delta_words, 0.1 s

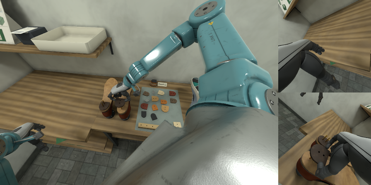R -109 437 313, -1 100 -7, -99 0 11, 32, tips 15 15 111, 17 79 111, 6 44 64. L -426 442 117, 0 100 0, 67 0 -74, 96, tips 15 12 123, 21 -106 124, 4 -106 125. Base. Head -42 49. Camera 628, 0 76 65, 100 0 0

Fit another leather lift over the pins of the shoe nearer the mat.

R right 3 down 4 near 3 tipaway 0 close 15t502522494i503479492m500500500 L left 1 B500500500 E501500
